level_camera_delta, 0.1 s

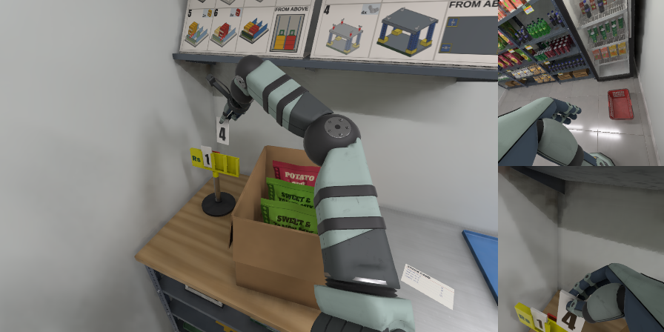R -85 257 675, -60 77 23, 41 4 91, 0, tips 12 32 105, 20 46 105, 5 45 105, -9 37 47. L -433 115 -336, -30 93 21, -29 -30 91, 81, tips 13 10 103, 18 -89 104, 3 -89 105, -11 -90 102. Base. Head -47 33. Camera 1575, 0 54 84, 100 0 0

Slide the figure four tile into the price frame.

R481525520500499497499t501513495i499494498m499493497r500500500 L500500500 B500500500
